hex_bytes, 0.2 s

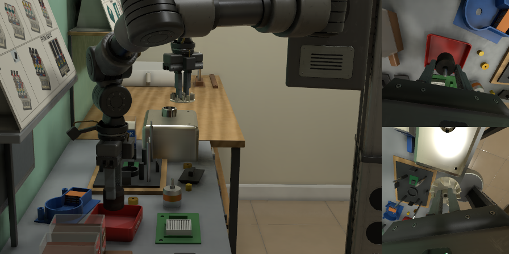R -19 353 1693, 0 100 0, 85 0 52, 14. L -164 475 1218, 0 100 0, 10 0 99, 46. Base. Camera 1333, 0 26 97, 100 -2 0

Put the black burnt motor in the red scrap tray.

800800800800800800EDE8058018C6800800800ABF800800800
